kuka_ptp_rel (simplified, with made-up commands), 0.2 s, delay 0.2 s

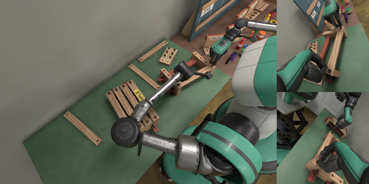R joints 82 107 -75 126 131 -71 -71, 318 -313 129, -2 5 -100, 12 99 4, 7, tips 15 38 124, 24 59 125, 6 60 125, -10 43 56, -22 42 50. L joints 98 36 -82 129 71 -66 37, 370 -54 154, 0 1 -100, -52 85 0, 0, tips 16 -43 119, 22 -48 124, 6 -45 122, -10 -42 58, -22 -41 53. Torso joints 203. Base. Camera 157 421 828, 41 -32 -85, -69 -72 -6

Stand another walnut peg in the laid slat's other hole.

R: PTP_REL {A1 -0.33, A2 -0.17, A3 -0.42, A4 -0.23, A5 -0.21, A6 0.44, A7 -0.46}
R: GRIP(0.0)
L: PTP_REL {A1 0.01, A2 -0.06, A3 -0.01, A4 -0.05, A5 0.00, A6 -0.01, A7 0.01}
L: SET_thumb({thumb_x -2.3, thumb_y 16.5, thumb_z 6.0})
L: SET_index({index_x 3.4, index_y -8.6, index_z 4.1})
L: SET_middle({middle_x -0.1, middle_y -8.0, middle_z 5.0})
L: SET_ring({ring_x 0.1, ring_y -0.9, ring_z -1.6})
L: SET_little({little_x -0.2, little_y -0.6, little_z -1.3})
